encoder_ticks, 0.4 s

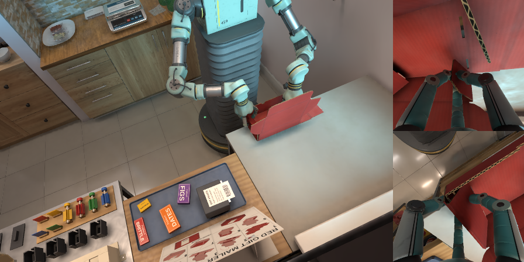R joints 55 30 -74 100 92 -98 63, 472 -88 828, 5 18 -98, 85 51 14, 42, tips 0 -28 145, 28 15 145, -24 13 145. L joints 37 22 -45 99 71 -113 14, 534 124 827, 29 -11 -95, -32 93 -20, 0, tips 0 5 144, 4 -8 146, -6 -7 146. Torso joints 424. Base. Camera 1108 -426 1802, -57 6 -82, 32 93 -16
2674,2389,1205,3188,3089,938,2769,42,0,-28,145,28,15,145,-24,13,145,2468,2301,1540,3170,2860,760,2206,0,0,5,144,4,-8,146,-6,-7,146,424,0,0,2048

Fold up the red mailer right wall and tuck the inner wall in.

2653,2362,1142,3259,2909,868,2917,28,0,-22,144,19,11,144,-17,10,144,2468,2301,1540,3171,2859,761,2206,33,0,-17,129,-25,15,117,24,14,118,424,0,0,2048
